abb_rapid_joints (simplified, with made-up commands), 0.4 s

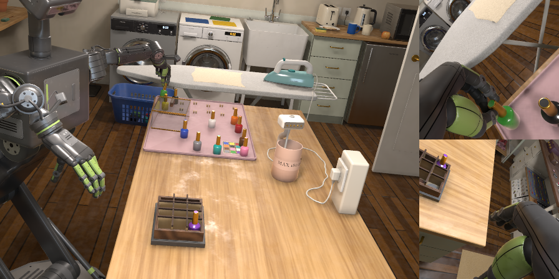R joints 141 86 -121 131 84 -73 39, 385 -311 1059, 1 0 -100, 99 15 1, 96, tips 15 -12 123, 21 106 124, 4 106 125, -13 107 122, -28 104 102. L joints 109 127 -96 70 47 -64 46, 18 861 928, 0 7 -100, 14 -99 -7, 2, tips 13 -39 123, 24 -61 126, 5 -51 121, -10 -40 62, -21 -40 55. Torso joints 397. Base. Camera 969 -1081 1626, -30 86 -41, 92 38 11
T_ROB_R: MoveAbsJ [141.4,85.8,-120.7,131.0,83.6,-73.4,38.5], v10, fine, tool0;
T_ROB_R: g_MoveTo 96.0;
T_ROB_R: Set_thumb [15.0,-12.0,123.1];
T_ROB_R: Set_index [21.1,105.7,124.2];
T_ROB_R: Set_middle [4.0,106.3,125.3];
T_ROB_R: Set_ring [-12.5,106.7,121.6];
T_ROB_R: Set_little [-28.1,104.4,102.2];
T_ROB_L: MoveAbsJ [109.5,126.7,-96.0,69.7,47.4,-64.4,46.4], v10, fine, tool0;
T_ROB_L: g_MoveTo 1.5;
T_ROB_L: Set_thumb [12.7,-39.3,122.8];
T_ROB_L: Set_index [24.1,-60.8,126.0];
T_ROB_L: Set_middle [5.5,-50.8,121.3];
T_ROB_L: Set_ring [-9.7,-39.8,61.6];
T_ROB_L: Set_little [-21.2,-39.6,55.4];
Set_torso [396.9];
Set_base [0.0,0.0,0.0];

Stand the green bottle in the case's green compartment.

T_ROB_R: Set_thumb [14.9,-12.0,123.1];
T_ROB_L: MoveAbsJ [107.9,126.2,-92.9,69.8,48.2,-66.3,45.3], v50, fine, tool0;
T_ROB_L: g_MoveTo 0.0;
T_ROB_L: Set_thumb [18.0,-47.0,121.2];
T_ROB_L: Set_index [22.1,-50.6,122.9];
T_ROB_L: Set_middle [5.5,-51.6,122.6];
T_ROB_L: Set_ring [-9.7,-40.8,57.0];
T_ROB_L: Set_little [-21.3,-40.8,52.7];
Set_base [-0.2,0.1,0.0];
